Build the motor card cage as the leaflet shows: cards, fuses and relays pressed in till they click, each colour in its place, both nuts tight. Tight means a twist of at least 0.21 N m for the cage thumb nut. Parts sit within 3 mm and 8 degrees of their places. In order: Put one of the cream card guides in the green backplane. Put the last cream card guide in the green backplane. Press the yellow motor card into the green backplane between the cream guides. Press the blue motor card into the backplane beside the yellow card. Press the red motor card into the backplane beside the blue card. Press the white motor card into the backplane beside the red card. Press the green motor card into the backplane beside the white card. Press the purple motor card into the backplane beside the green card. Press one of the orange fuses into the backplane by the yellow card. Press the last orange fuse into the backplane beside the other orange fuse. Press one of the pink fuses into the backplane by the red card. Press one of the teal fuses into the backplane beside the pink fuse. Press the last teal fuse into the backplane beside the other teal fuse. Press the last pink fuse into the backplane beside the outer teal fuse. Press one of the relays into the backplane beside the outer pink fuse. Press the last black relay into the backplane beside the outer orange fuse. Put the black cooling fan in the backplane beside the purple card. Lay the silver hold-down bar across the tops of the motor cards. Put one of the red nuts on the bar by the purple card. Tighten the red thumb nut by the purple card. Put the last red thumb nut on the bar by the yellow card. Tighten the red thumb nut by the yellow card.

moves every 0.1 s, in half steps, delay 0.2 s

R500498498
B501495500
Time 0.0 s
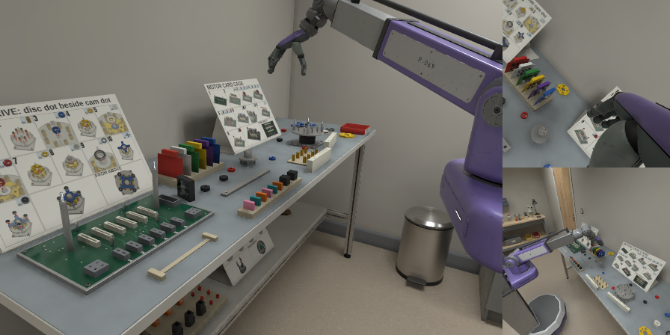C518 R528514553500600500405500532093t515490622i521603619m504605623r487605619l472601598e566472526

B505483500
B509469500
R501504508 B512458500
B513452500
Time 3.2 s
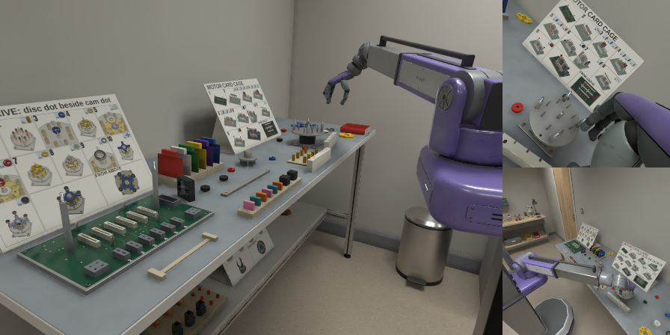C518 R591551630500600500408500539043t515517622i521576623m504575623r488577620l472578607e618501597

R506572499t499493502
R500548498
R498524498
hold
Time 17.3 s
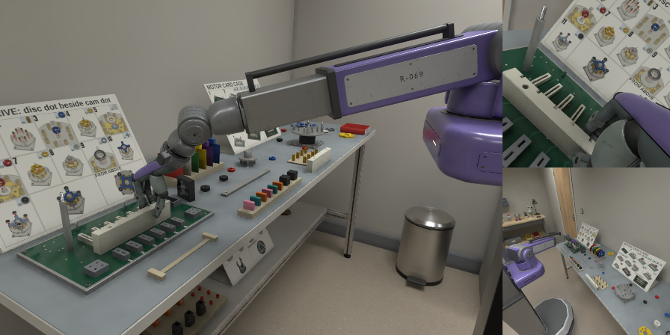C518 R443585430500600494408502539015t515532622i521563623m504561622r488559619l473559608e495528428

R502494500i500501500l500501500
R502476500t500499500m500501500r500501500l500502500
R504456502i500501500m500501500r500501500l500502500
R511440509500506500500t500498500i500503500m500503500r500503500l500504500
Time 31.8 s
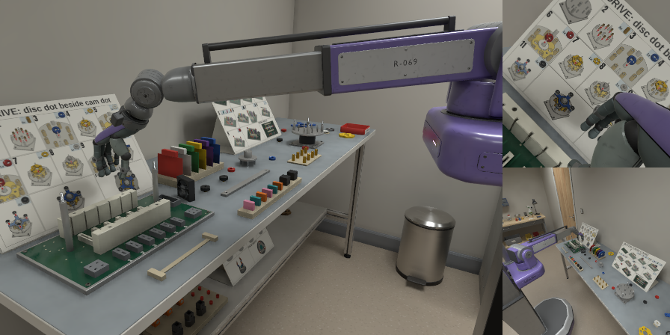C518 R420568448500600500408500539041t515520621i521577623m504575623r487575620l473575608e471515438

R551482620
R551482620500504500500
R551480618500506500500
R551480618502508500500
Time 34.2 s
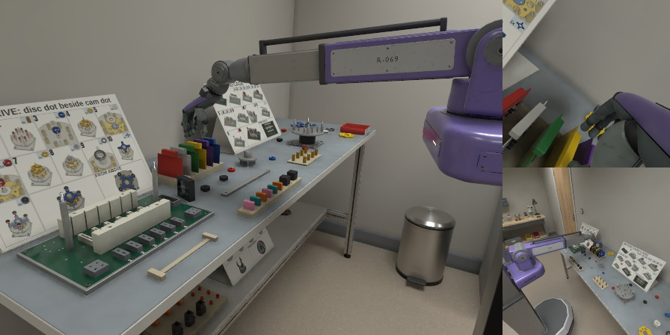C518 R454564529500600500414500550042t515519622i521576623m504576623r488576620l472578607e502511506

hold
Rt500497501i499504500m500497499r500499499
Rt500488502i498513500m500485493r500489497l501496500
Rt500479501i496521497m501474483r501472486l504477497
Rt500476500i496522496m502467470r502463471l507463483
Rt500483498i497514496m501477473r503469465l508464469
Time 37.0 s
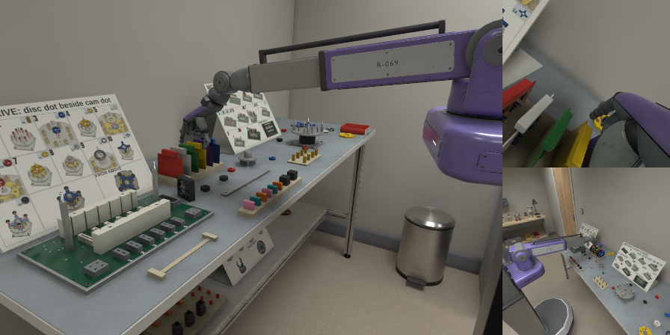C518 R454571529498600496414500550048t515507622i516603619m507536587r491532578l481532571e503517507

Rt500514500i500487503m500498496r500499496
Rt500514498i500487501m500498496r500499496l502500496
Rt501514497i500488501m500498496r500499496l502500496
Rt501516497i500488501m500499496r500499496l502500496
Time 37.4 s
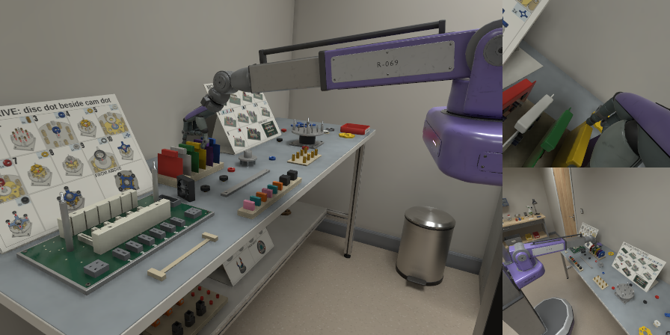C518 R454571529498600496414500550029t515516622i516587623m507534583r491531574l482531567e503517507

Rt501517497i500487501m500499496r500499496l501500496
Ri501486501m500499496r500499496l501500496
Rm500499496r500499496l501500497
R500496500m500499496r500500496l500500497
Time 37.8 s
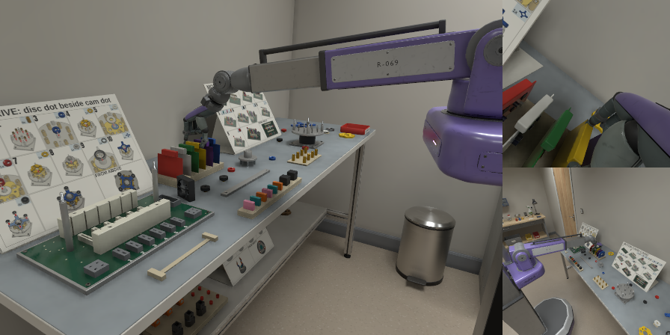C518 R454571529498600496414500550026t515518622i515585623m507533578r492529571l483531562e503517507

R500480500m500500496r500500496
R502456500
R502426498i500488500m500500497r500500497
R501404496t502518495m500501498r500500497l501500500
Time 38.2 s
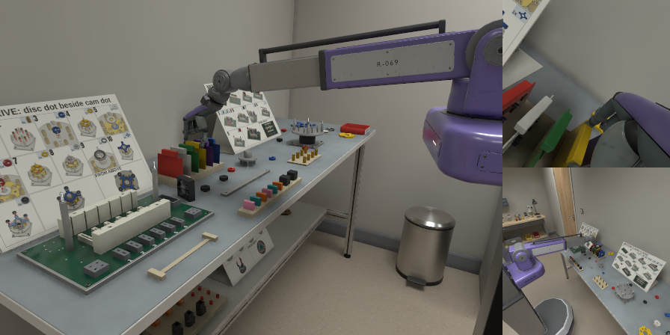C518 R454570529498600496414500551025t515518622i516584623m507532573r492529566l483531558e502516507

R497388492
R494380487
R487388474
R479406461
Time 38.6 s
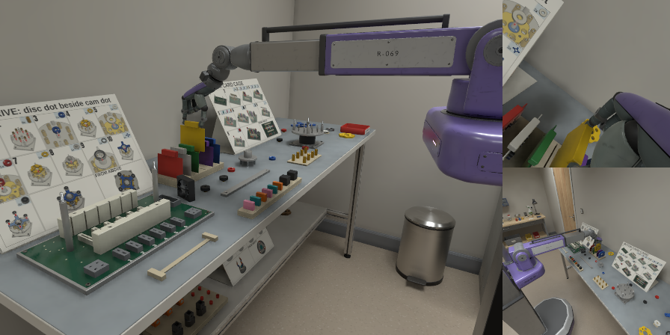C518 R453550528497600496414500551026t515518622i515584623m507533570r492529564l483531557e503500506

R472438448
R465470439
R456496422
R449512407500500498500
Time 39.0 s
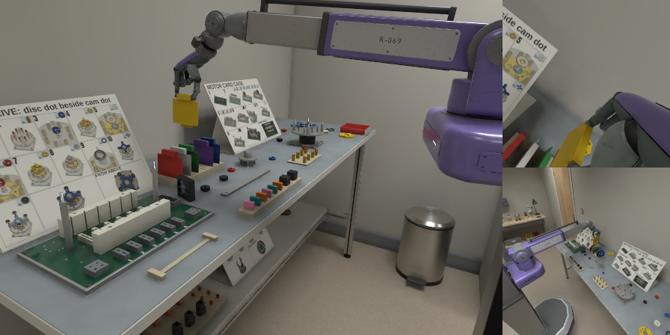C518 R449531520498600496414500551026t515518622i515584623m507533570r492529564l483531556e498483499

R449520397
R449520393500498500500
R452520391500498500500
R452520387
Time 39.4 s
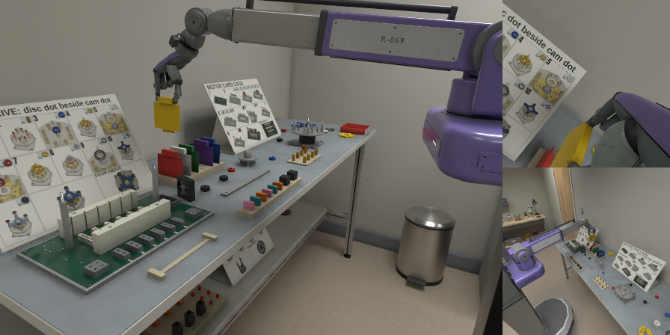C518 R438532500499600497414501551026t515518622i515584623m507533570r492529564l483531556e488484483

R458520388500500500500
R464520388
R468520385500498500500
R472520386500498498500
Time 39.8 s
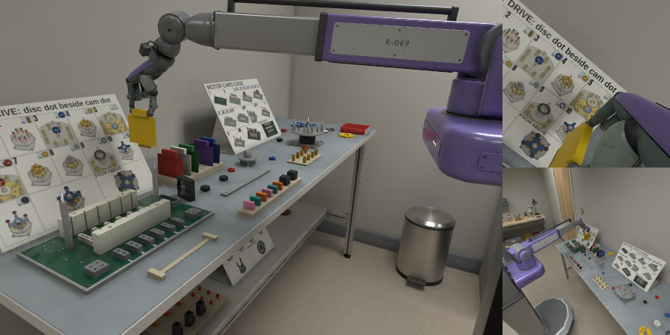C518 R426538473499600497414501550026t515518622i515584623m507533570r492529564l483531556e476489457

R477520382
R482520391
R490510434500500500500
R499500480
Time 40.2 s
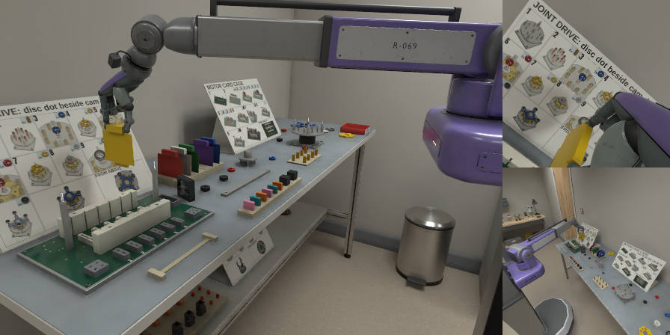C518 R420543450501600498413502550026t515518622i515584623m507533570r492529564l483531556e471492440

hold
Rt500518496i501488500
hold
hold
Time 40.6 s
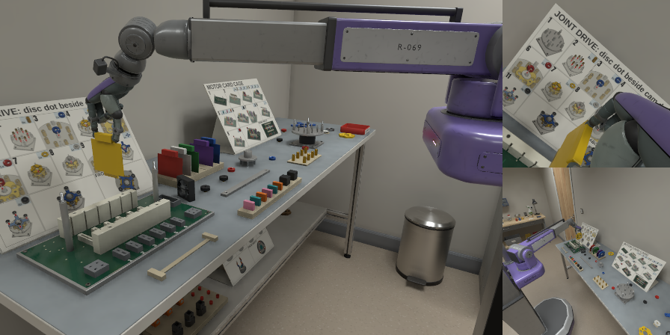C518 R419544442501600498413502550026t515518622i515584623m507533570r492529564l483531556e470494433

hold
R504496502
hold
hold
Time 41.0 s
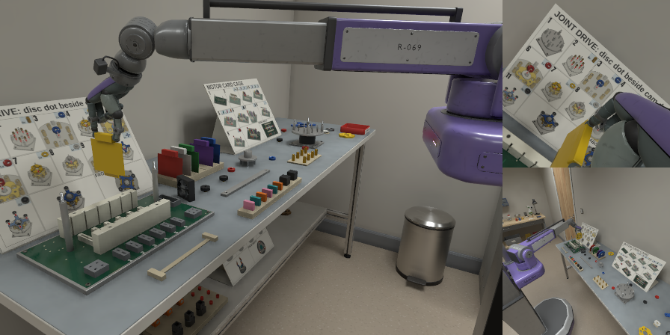C518 R419544442501600498413502550026t514518622i515584623m507533570r492529564l483531556e470494433

Rt503517496
hold
R499502474
R491512426
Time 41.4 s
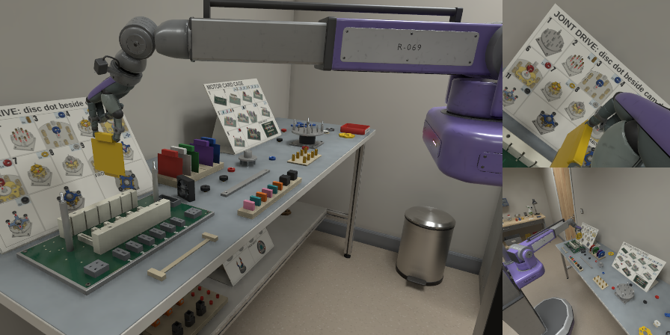C518 R419544442501600498413502550026t514518622i515584623m507533570r492529564l483531556e470494433

R489520394502498498500
R490520386
R494526402
R497534429
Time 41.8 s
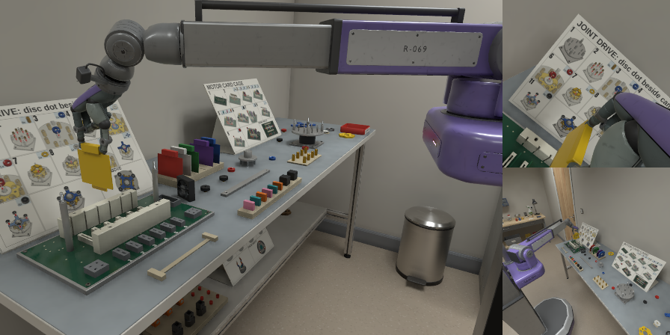C518 R417548425502600499413502549026t515518622i515584623m507533570r492529564l483531556e468496421

R499540458
R500542482
R502532498
hold
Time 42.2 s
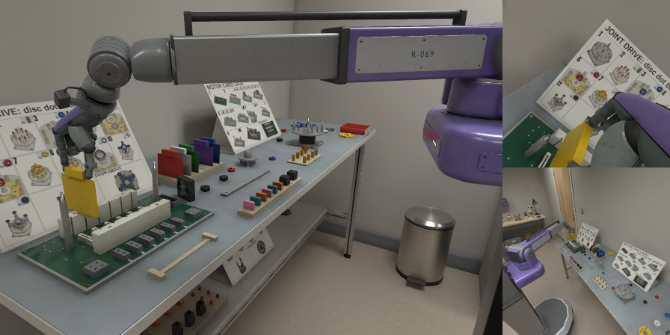C518 R416556411502600499413502549026t515518622i515584623m507533570r492529564l483531556e466503406

hold
hold
R506498501500502502500
R508498499500504502500
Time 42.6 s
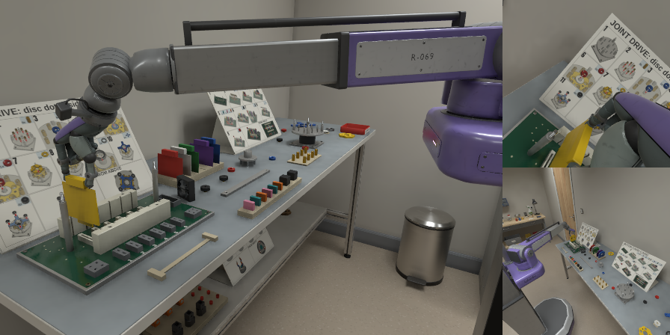C518 R416559411502600499413502549026t515518622i515584623m507533570r492529564l483531556e466506406

R508500499
R504504501
R502508500
R502508500
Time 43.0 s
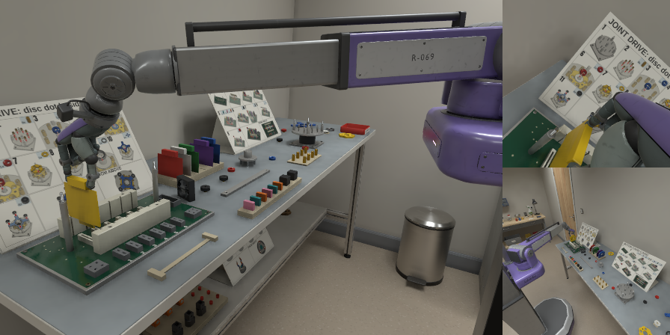C518 R417560411501600499414501551026t515518622i515584623m507533570r492529564l483531556e467507405

R502504500
hold
hold
R504508502
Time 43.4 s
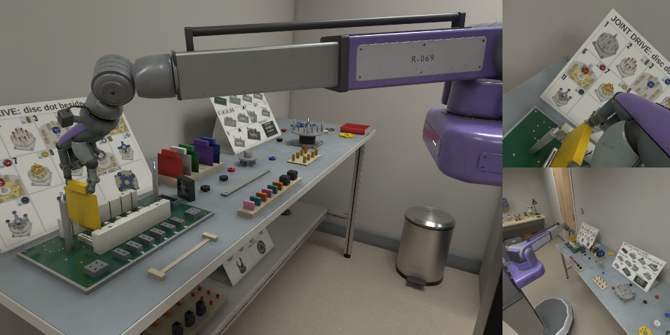C518 R416562410501600499414501551026t515518622i515584623m507533570r492529564l483531556e467509405

R504520502
R502524502
R502522500
R502516500
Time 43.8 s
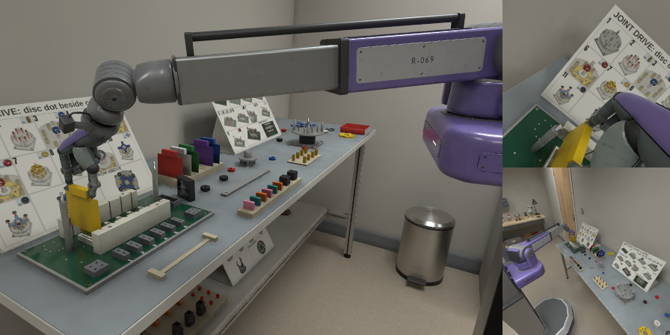C518 R416566411501600499414501551026t515518622i515584623m507533570r492529564l483531556e467512405

R502512500
R502510502
R504512502
R504516502
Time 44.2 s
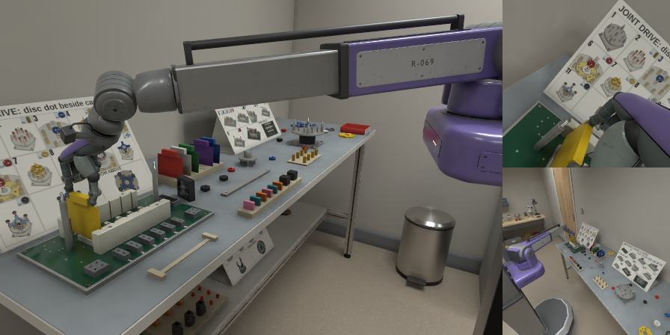C518 R416568410501600499414501550026t515518622i515584623m507533570r492529564l483531556e467515405

R502518502
R500518502
hold
R502516502
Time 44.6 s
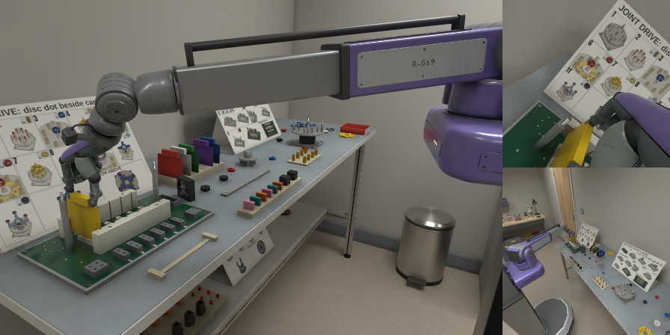C518 R417569410500600499414501550026t515517621i515584623m507533570r492529564l483531556e467515405

hold
Rt501513498i501491500r500500499
R502514502t500504499i500497500
R502512502t500499500i500499500r499500500
R499508504i500501500r499500500
R501506504t500498501r500500499
R502502502t500498501i500501500r500500499
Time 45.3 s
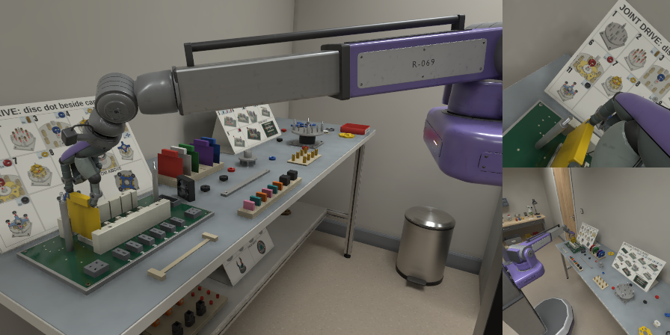C518 R417569410501600499414501550026t515518621i515585623m507533570r492529564l483531556e467515405

R502498502t500496501i500503500
R502480502t500489501i500507499m500500505r500500503l500500503
R503458504t500486500m500501510r500499505l500500505
R507438511t500491500i500503499m500502511r500502509l500501510
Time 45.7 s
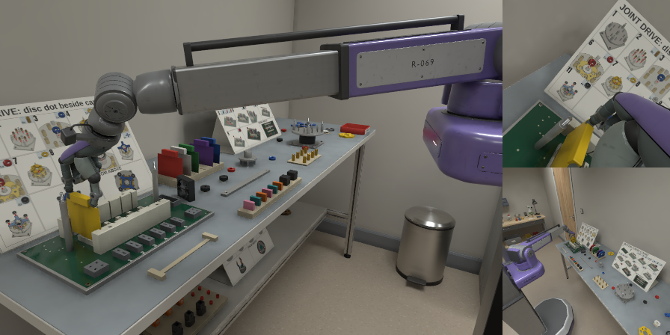C518 R416569410501600499414502551031t515514622i515588622m507533570r492528565l483531557e467514405

R511434524t500497500i500499500m500503510l500501506
R518448549i500499500m500502507r500501504
R527466574r499501503l500501502
R536484597r499501504l500501506
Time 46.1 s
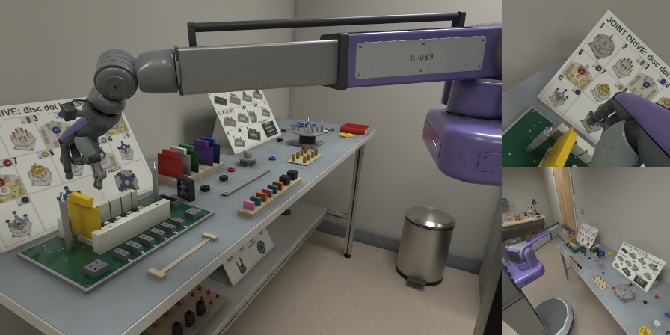C518 R417558413501600499414501551045t515503622i515592622m507535582r492530573l483531565e468506407

R540496612m500501501
R541500618
R543500618502500500500
R543502618
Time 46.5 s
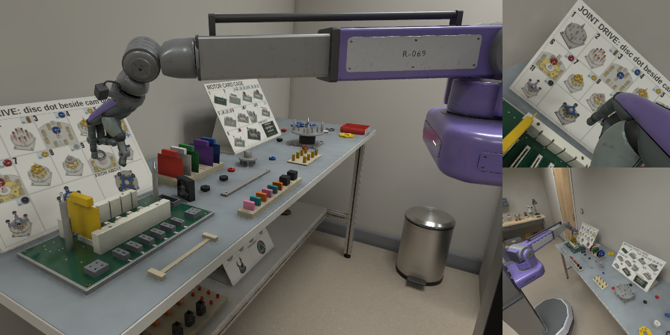C518 R424554433501600499414501550045t515503622i515591622m507536586r491531578l482532569e475502425

R543502618
R543500620
R543500620
R543500620
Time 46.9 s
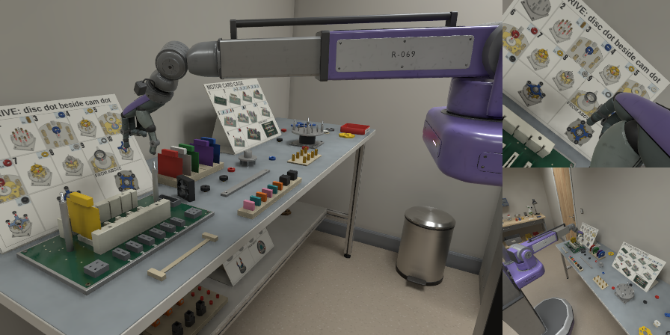C518 R433555458501600499414501550046t515503622i515591622m507536587r491531579l482532570e484503446

R543500618
R543500618
R543502618
R543502618
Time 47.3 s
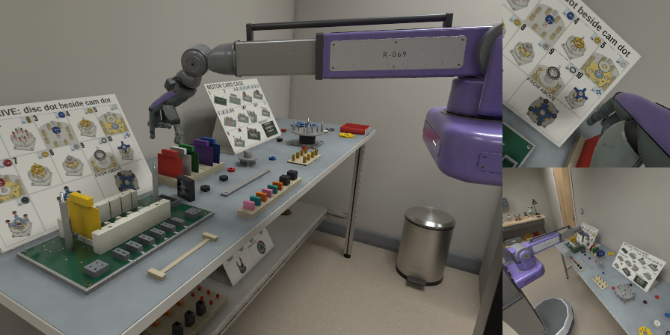C518 R442555485501600499413501550046t515503622i515591622m507536587r491531579l482532570e492503468

R543500618
R543500620502502502500
R543502618
R544502615
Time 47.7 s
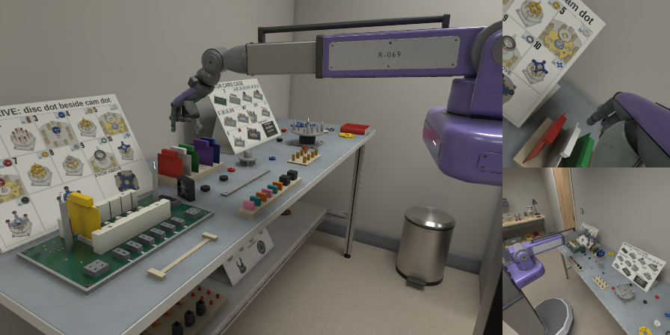C518 R451556511501600499413501550046t515503622i515591622m507536587r491531579l482532570e500504490

R540502610
R533512591
R526522568
R515530538
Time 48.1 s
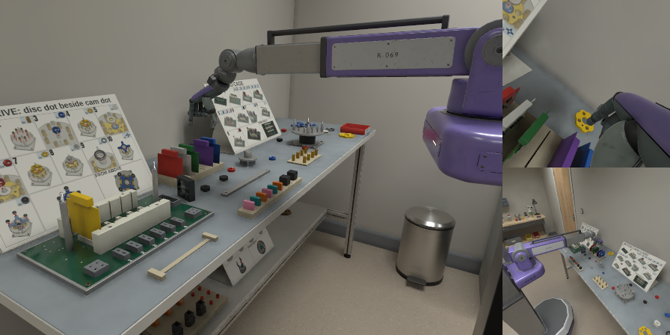C518 R461557538500600499414500551046t515503622i515591622m507536587r491531579l482532570e508505516

R508534515
R504522502
hold
hold
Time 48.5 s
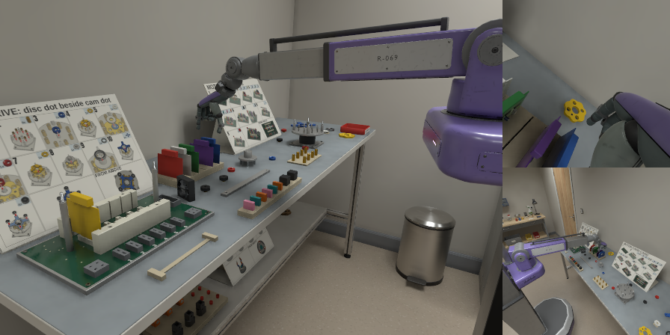C518 R464563546500600499414500551046t515503622i515591622m507536587r491531579l482532570e510510520

hold
hold
R500498498
hold
hold
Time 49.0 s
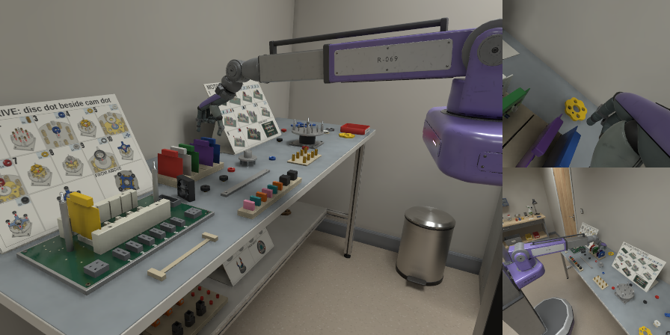C518 R464564546500600500414500551046t515503622i515591622m507536587r491531579l482532570e510511520

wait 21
R502512498498500502500t500501500i500488501
R502524498494500503500t500504500i500485501
R500528498
R500524498498498502500t500504500i500492500
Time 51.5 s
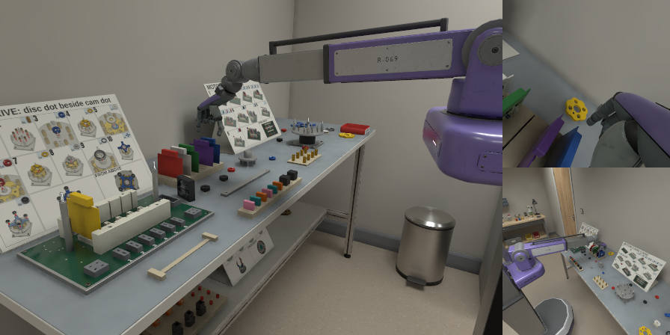C518 R464566545499600498414500551042t515504622i515585622m507536587r491531579l482532570e510513521

R502518498i500498500
R502510500t500503500
R502504500t500501500i500497500
Rt501507500i501490500m500499498r500499497l500500499
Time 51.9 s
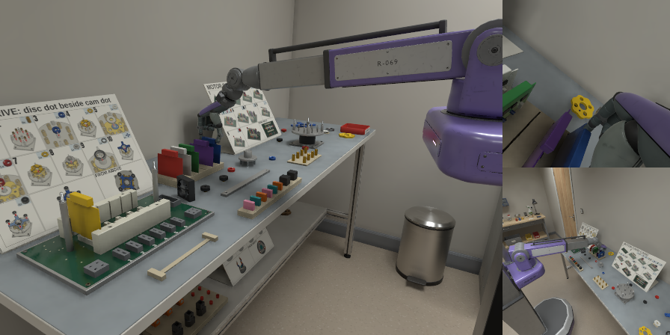C518 R463571545498600497414500550034t515508622i515577623m507536587r491531579l482532570e510517521

R502500498t501513499i502483499m500498496r500499496l501499496
Rt501516499i502481498m500498496
Rt501517498i502478497m500498496r500499496l502499496
Rt501517497m500498496r500499496l501500496
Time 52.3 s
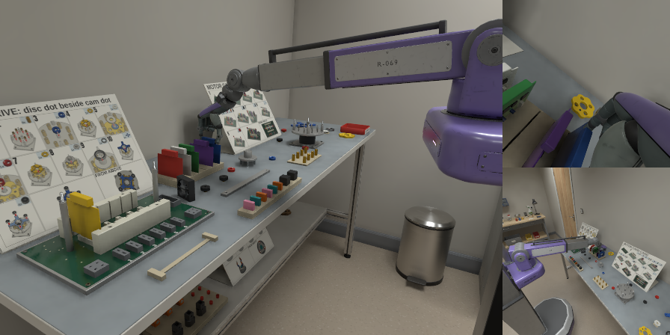C518 R463571545498600497414500550031t515510622i515577623m507535585r491531577l482532568e510517521

Ri502479497m500499496r500499496l501499496
Rm500499496r500499496l501499496
Rm500499496r500499496l501500496
R502498500m500499496r500499496
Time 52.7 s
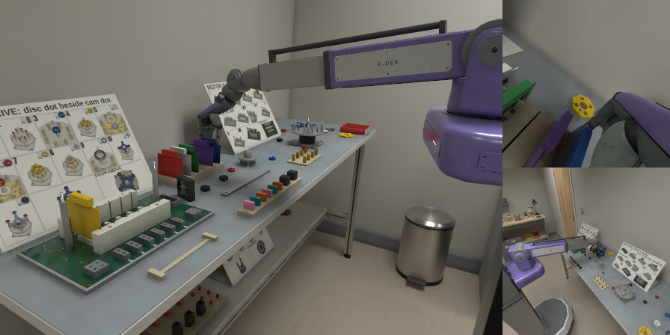C518 R463571545498600497414500550029t515511622i515577623m507533579r491529572l484530562e510517521

R502478500m500499496r500499496
R502452500m500499496r500500496l500500498
R500420498
R499396496t500516497m500500497r500500496
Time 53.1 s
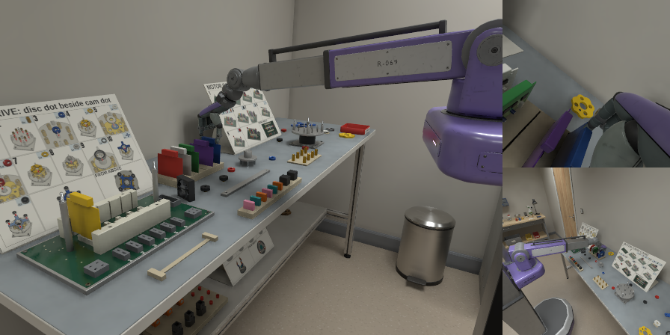C518 R463570545498600496413500550028t515511623i515576623m507532575r491528569l484531559e510516521

R495380489
R491376479
R483388463
R474408450
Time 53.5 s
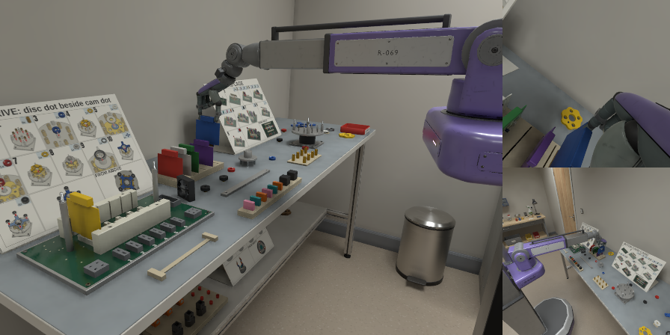C518 R463549544498600497414500550028t515511623i515576623m507532571r492528566l484531556e510498520

R464446437
R455478424
R448502407500500498500
R443512392
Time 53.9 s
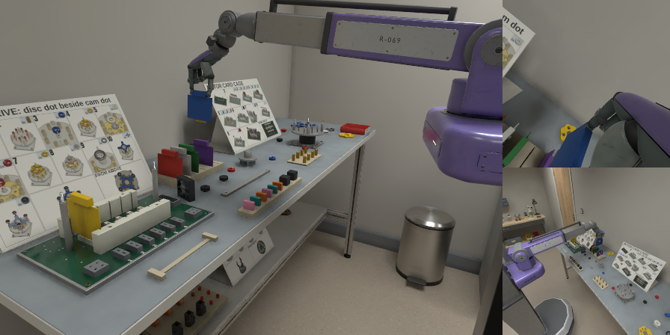C518 R457530534498600497414500550028t515511623i515576623m507532571r492528566l484531556e505482511

R442516384
R446514384500498500500
R449514382
R453514383
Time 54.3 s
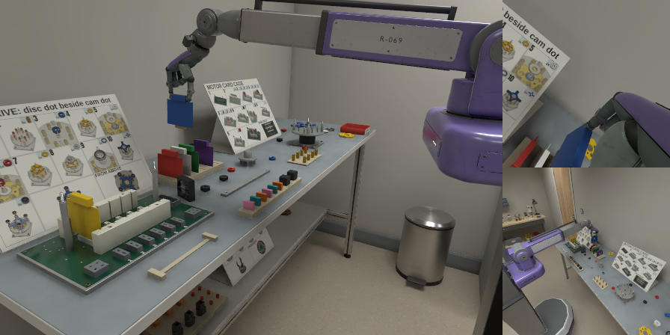C518 R444532511499600497414501550028t515511623i515576623m507532571r492528566l484531556e494483492

R457516380500500500500
R461516380
R465514379500498498500
R469514377
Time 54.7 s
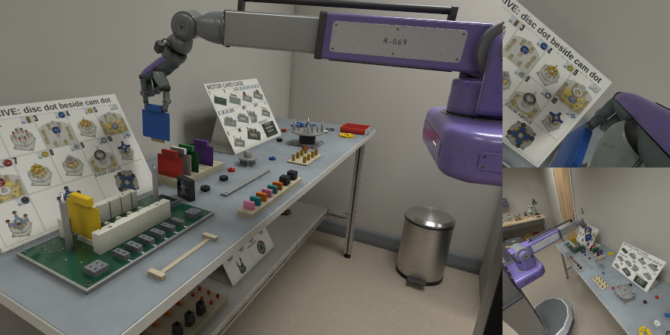C518 R432536481500600498413501550028t515511623i515576623m507532571r492528566l484531556e482487464

R474514376
R478514374
R482514375
R484516375500500498500
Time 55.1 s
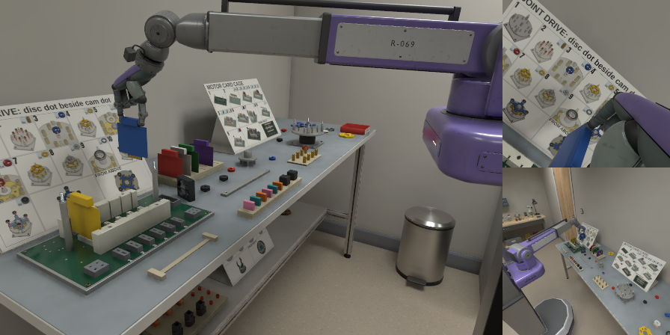C518 R425540454501600499413501549028t515511623i515576623m507532571r492528566l484531556e475490440

R485522381
R489528396
R494544423498498500500
R496560449
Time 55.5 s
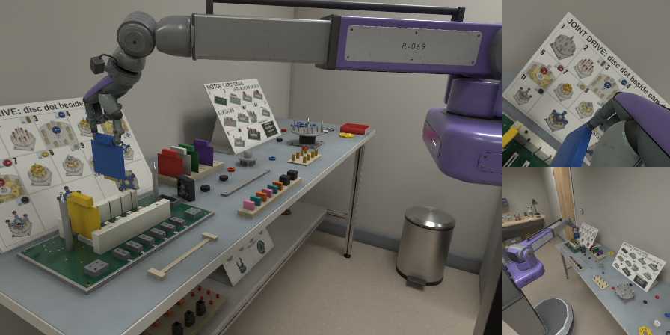C518 R421544430502600499413502550028t515511623i515576623m507532571r492528566l484531556e471493422

R499560476
R501546492
R504524502
hold
